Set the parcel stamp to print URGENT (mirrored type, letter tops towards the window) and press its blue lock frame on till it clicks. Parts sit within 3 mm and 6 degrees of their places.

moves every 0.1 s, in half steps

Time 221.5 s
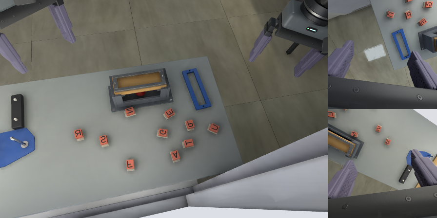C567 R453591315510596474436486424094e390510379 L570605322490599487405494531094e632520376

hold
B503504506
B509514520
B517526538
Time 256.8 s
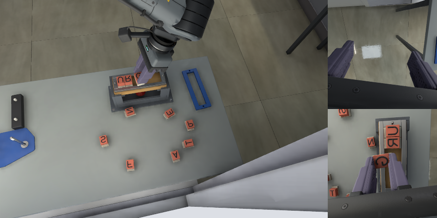C567 R492642336462592487470501595025e457541335 L629605330494599484400494505094e676520398

R482504530502526502500e508486485
R492510519502518500500e505492491
R497506508
hold
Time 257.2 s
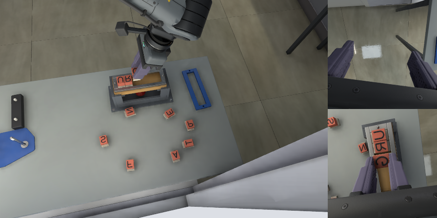C567 R490643339460591492481500598025e458539333 L629605330494599484400494505094e676520398

hold
R498512498e507498495
R496524498e511498491
R498526498e511502495
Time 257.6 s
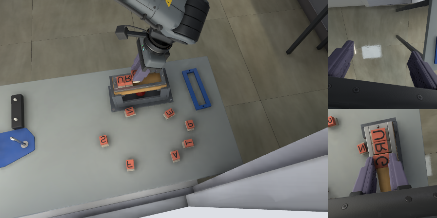C567 R490647339460591492481500598025e460539332 L629605330494599484400494505094e676520398

R498524500
R498520500
R500516500
R500514500
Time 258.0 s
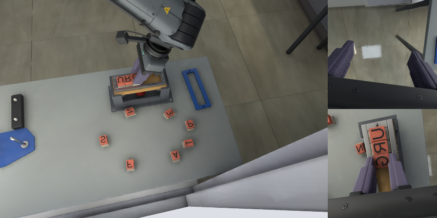C567 R489651339460591492481500598025e461541332 L629605330494599484400494505094e676520398

R498516500
hold
hold
R500504500500500500515
hold
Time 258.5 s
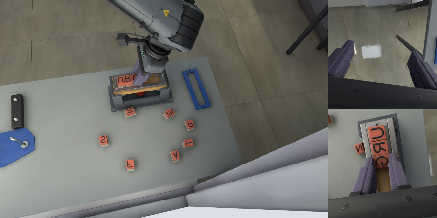C567 R489652339460591492480500598025e461542332 L629605330494599484400494505094e676520398

hold
hold
hold
hold
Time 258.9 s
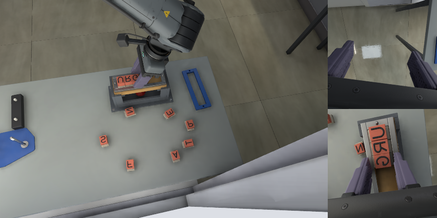C567 R489652339460591492480500598040e461542332 L629605330494599484400494505094e676520398

R500498502500500500504
R504480500
R512464497498496498500
R517470490497484490500
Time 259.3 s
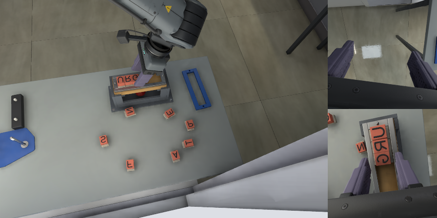C567 R491648339461592491479501598044e460540332 L629605330494599484400494505094e676520398

R520488488496474485500
R518496484494468483500
R520498482494466483500
R520500482492464485500
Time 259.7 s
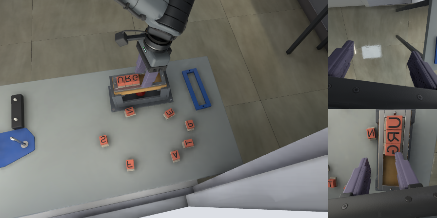C567 R495647336475595481458508591044e453535335 L629605330493599484400494505094e676520398

R522502484491464487500
R522500484491464489500
R522500481489464489500
R522500481489462493500
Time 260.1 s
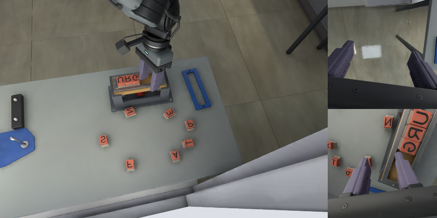C567 R500647332490595470437518575044e446530338 L629605330493599484400494505094e676520398

R522500481488462497500
R524502481490462499500e498492496
R522504481492462501500
R522506481493464505500
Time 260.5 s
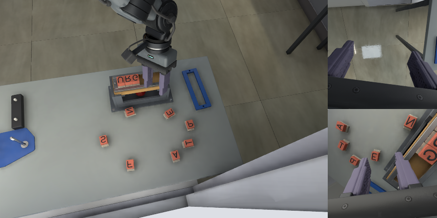C567 R505647328501592461418523553044e446529338 L629605330494599484400494505094e676520398

R522508483497464510500
R524510483499462512500
R520512484499464512500
R520514486499464512500
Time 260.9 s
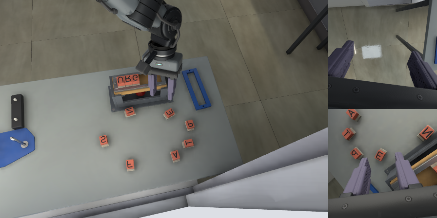C567 R510650324504592460405516527044e450530335 L629605330494599484400494505094e676520398

R518516486499464512500
R518518488502464514500
R513520490506466515500e533504478
R513522491508468515500
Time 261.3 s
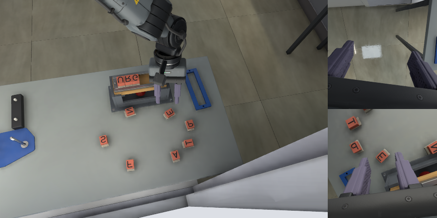C567 R513654321505593463400506501044e455532331 L629605330494599484400494505094e676520398

R511522493512468516500
R506524499516468516500
R504524498518468514500
R506524501521470511500
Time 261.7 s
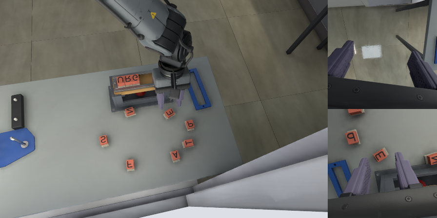C567 R515659321502597474403496476044e463533327 L629605330494599484400494505094e676520398

R504522502521472509500
R502522502523470507500
R502522504524470505500
R502518504522474503500e516512498
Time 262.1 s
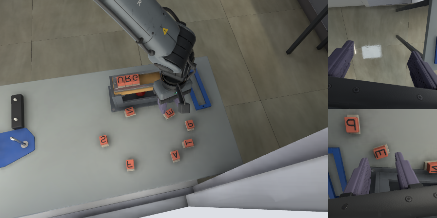C567 R516663321501599489410496456044e469534324 L629605330494599484400494505094e676520398

R501514506518478502500e510512501
R500508504510488501500
hold
hold
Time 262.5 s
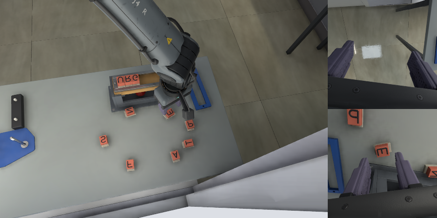C567 R516666322500600500416500445044e471536324 L629605330494599484400494505094e676520398

R498518500
R498534498
R500542500
R502540500
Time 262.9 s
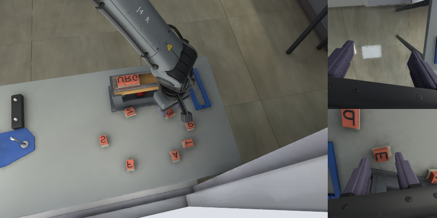C567 R516672322500600500416500445044e473540325 L629605330494599484400494505094e676520398

R500532500
R500522500
R500512500
hold
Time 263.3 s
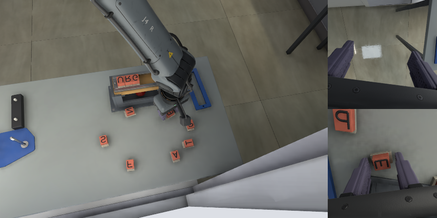C567 R516677322500600500416500445044e476543326 L629605330494599484400494505094e676520398

hold
R500498500500500500460
R500500500500500500460
R500500500500500500460
hold
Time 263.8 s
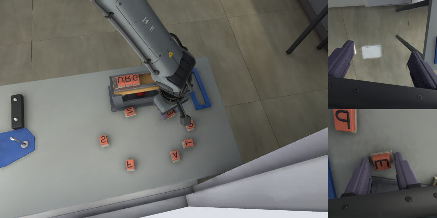C567 R516677322500600500416500445034e476543326 L629605330494599484400494505094e676520398

R500500500500500500460
hold
R500496500
R500480500498502500500
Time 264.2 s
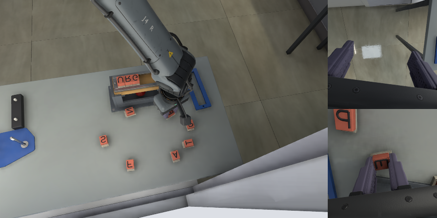C567 R516676322500600500416500445025e476543326 L629605330494599484400494505094e676520398

R500462498496506500500
R498462496488514497500
R501470494481524494500
R500474496479530493500
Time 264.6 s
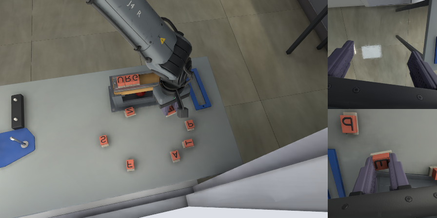C567 R516669321502599489410498457025e469539327 L629605330493599484400494505094e676520398

R501474494479532491500
R499472494479532491500
R498472498479530489500e473490511
R498472500481530488500
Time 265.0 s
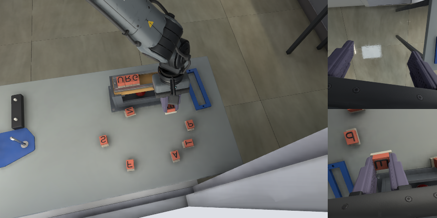C567 R516663320505596473402500480025e462537329 L629605330493599484400494505094e676520398

R496472500483532488500
R494472501488534486500
R494472503490534487500
R491472505491534487500
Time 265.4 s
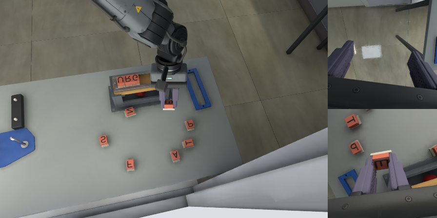C567 R514656321506593463401509506025e455535333 L629605330493599484400494505094e676520398

R489472507494534485500
R487472510498536486500
R484474514502536486500
R484476514502536486500
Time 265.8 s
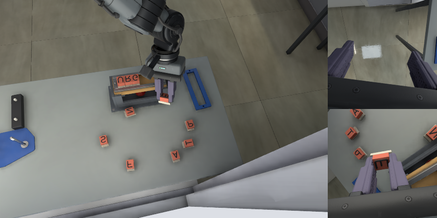C567 R511650323506592460407520532025e449533337 L629605330493599484400494505094e676520398

R482480518501536488500
R482482518503536488500
R480484520505536489500
R478484519507534489500
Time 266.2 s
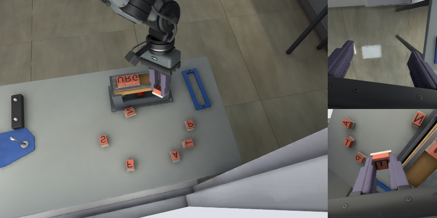C567 R507646327503592462422526557025e444530340 L629605330493599484400494505094e676520398

R477486521509534491500
R479490522513534491500
R481492522515534492500
R479492524517534492500
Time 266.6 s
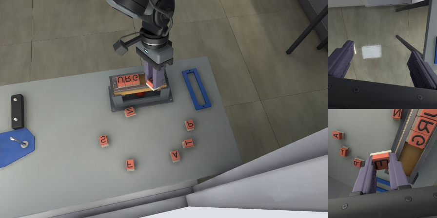C567 R502644332500596471441524577025e440527343 L629605330493599484400494505094e676520398

R479492524519532494500
R479494524521532494500
R481496522523532495500
R483500522523530495500
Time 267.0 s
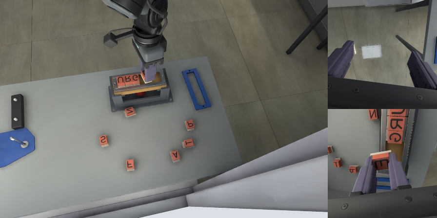C567 R498643337499599486463513592025e439524344 L629605330493599484400494505094e676520398

R483504522523530497500
R488510517521526496500e505496493
R495512509514520498500
R500508502508510499500
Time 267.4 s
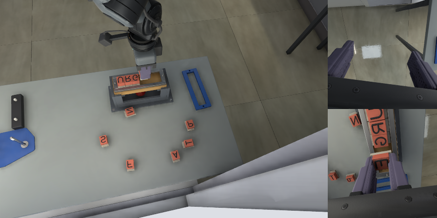C567 R496645340500600499480501598025e439524343 L629605330494599484400494505094e676520398

R500504502
hold
R500500500500500500500
R500502500
R498512500
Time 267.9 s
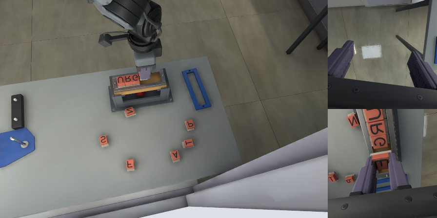C567 R496645340500600500480500598025e439524343 L629605330494599484400494505094e676520398

R498522502
R498526500
R498524500
R498520500
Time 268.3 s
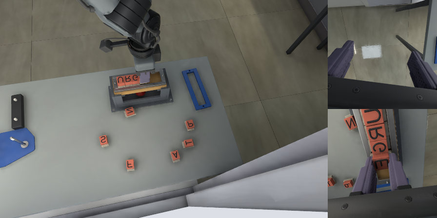C567 R495651340500600500480500598025e441527342 L629605330494599484400494505094e676520398

R500516500
R498516500
R498514500
hold
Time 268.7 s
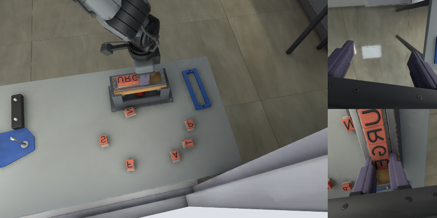C567 R495654340500600500480500598025e442529342 L629605330494599484400494505094e676520398

hold
R500504500500500500515
hold
hold
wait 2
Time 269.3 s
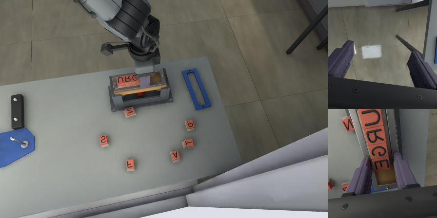C567 R495654340500600500480500598040e442529341 L629605330493599484400494505094e676520398

hold
R500496498500500500496
R498478496
R497460494496504500500
R494464485488512503500
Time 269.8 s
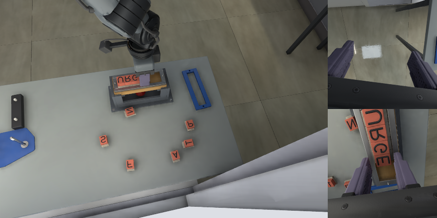C567 R494649339500600499481501598040e440526343 L629605330494599484400494505094e676520398

R491478477477520505500
R491486471473524505500
R490488469471526503500
R488488466472528501500
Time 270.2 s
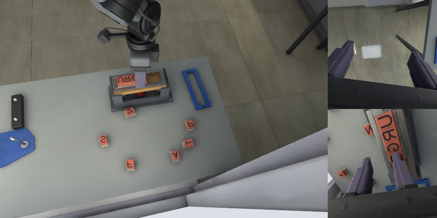C567 R493645333496598481498519598036e438524345 L629605330493599484400494505094e676520398

R486490466474528497500
R486492464477528493500
R484494464479528491500
R484498462483532490500
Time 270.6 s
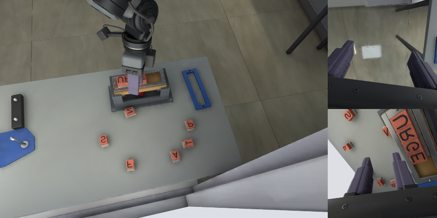C567 R489644326493593465520536591036e436523347 L629605330493599484400494505094e676520398

R485506460487534488500
R488516462491534487500
R489524471496534485500
R489528476498534486500
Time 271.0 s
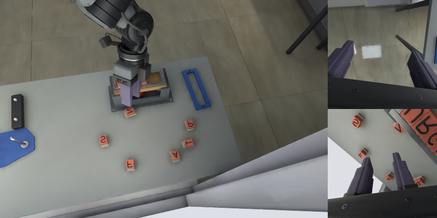C567 R486647318492592461547538580036e436525347 L629605330494599484400494505094e676520398

R490532481501534488500
R493534489509534489500e520516482
R497534494515532492500
R496530498521530494500
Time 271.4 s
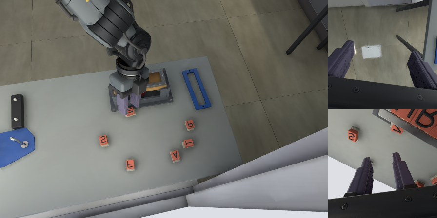C567 R485653315491594466566531568036e440529344 L629605330494599484400494505094e676520398

R498528504527528495500
R498524504529526497500
R500524504528524499500
R499522508530524500500
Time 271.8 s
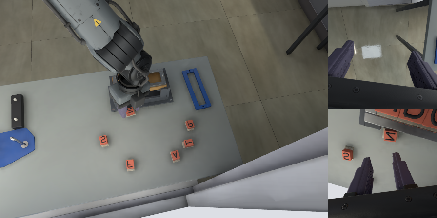C567 R484659315489599487580517557036e446533340 L629605330494599484400494505094e676520398

R499520508532522502500
R499518506532520502500
R501516506532520502500
R501514508530518502500
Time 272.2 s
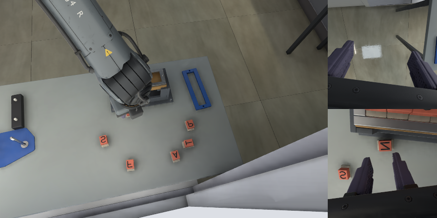C567 R484664317488598516590504544036e455539336 L629605330494599484400494505094e676520398

R501512508526516501500
R499506506516508502500
R500502500
R500500500500500500500
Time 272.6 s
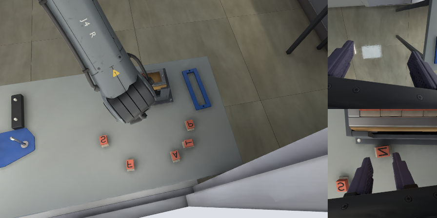C567 R484666318489595529593500538036e461543334 L629605330494599484400494505094e676520398

hold
R500504500
R500518502500502500500
R499532506500506500500
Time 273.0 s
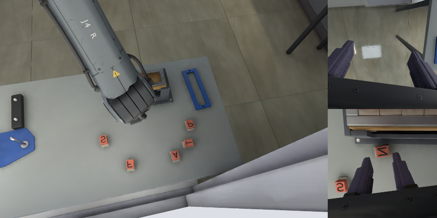C567 R484667318489595529593499537036e461544334 L629605330494599484400494505094e676520398

R499536508
R499536510
R497530508
R497522508
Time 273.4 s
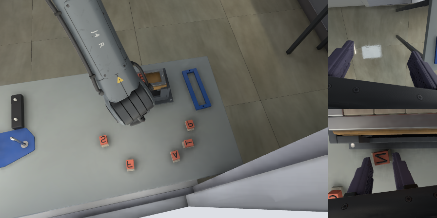C567 R484675320490595529594499535036e465549335 L629605330494599484400494505094e676520398

R498512504
R498504500
hold
R500500500500500500464
hold
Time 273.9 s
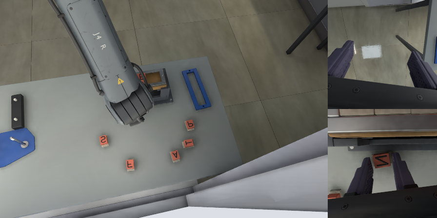C567 R484676321490595529594500535036e465550335 L629605330494599484400494505094e676520398

hold
hold
hold
hold
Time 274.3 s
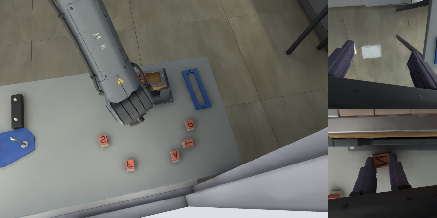C567 R484676321490595529594500535025e465550335 L629605330494599484400494505094e676520398

R500496498
R503480494498500500500
R503464490494496499500
R499466488486490500500e464462498
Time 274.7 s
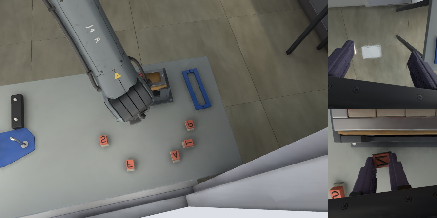C567 R484672320489596527593500536025e462547335 L629605330494599484400494505094e676520398

R499474488476484501500
R501478492470480500500
R501476494470478498500
R501476494472478499500
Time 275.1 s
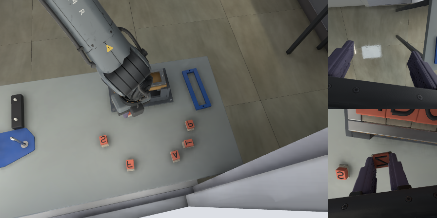C567 R484666317487599502586510550025e453539337 L629605330493599484400494505094e676520398

R501476492472478501500
R503474494472478501500
R502472498472476501500
R504470498473474503500
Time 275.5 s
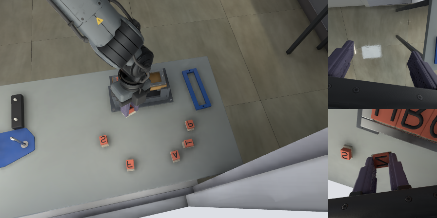C567 R485660317488597479576522561025e445534341 L629605330493599484400494505094e676520398

R506468501475472503500
R509466505477470503500
R511464509481468506500
R514462514489468507500
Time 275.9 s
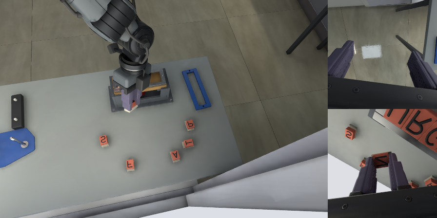C567 R487652318492592462559535573025e440529345 L629605330493599484400494505094e676520398

R518462518495466509500
R519464524499466510500
R523466529503466510500
R523468531505466513500
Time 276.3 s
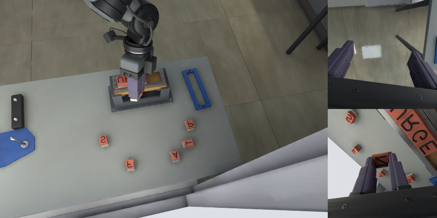C567 R491644324494592461536539585025e437525346 L629605330493599484400494505094e676520398

R524472533507466513500
R526478535510468513500
R524480535516472516500
R522484535520476518500
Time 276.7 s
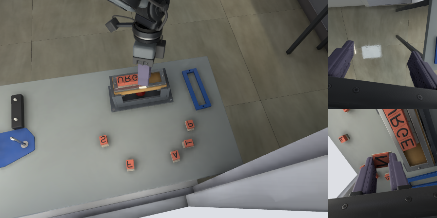C567 R497639332493594468510533594025e437524345 L629605330494599484400494505094e676520398

R520488535522478519500e543522459
R516496534524480521500e556532452
R515502530525482523500
R511514527525484523500
